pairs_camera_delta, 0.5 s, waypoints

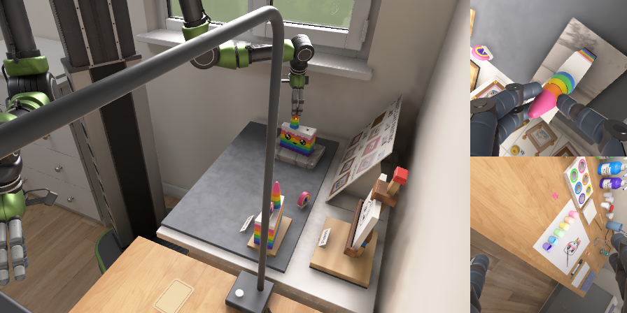R -402 205 634, 20 98 -5, 42 -13 -90, 126, tips 0 -75 146, 12 74 147, -12 74 147. L 232 -173 1311, -1 98 21, 1 -21 98, 14, tips 0 16 145, 12 -16 146, -12 -15 146. Base. Camera 835, 0 -81 -59

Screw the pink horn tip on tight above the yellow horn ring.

R: position x=+0 y=+0 z=+0 rotation rx=+0.1 ry=+0.0 rz=+0.0 index index_x=+0 index_y=+0 index_z=+0 middle middle_x=+0 middle_y=+0 middle_z=+0 | L: position x=+6 y=+1 z=-3 rotation rx=-0.2 ry=+50.6 rz=+36.9 grip=-14 thumb thumb_x=+0 thumb_y=-9 thumb_z=-3 index index_x=+0 index_y=+10 index_z=-4 middle middle_x=+0 middle_y=+10 middle_z=-4 | base forward=+0 left=+0 turn_left=+0.0
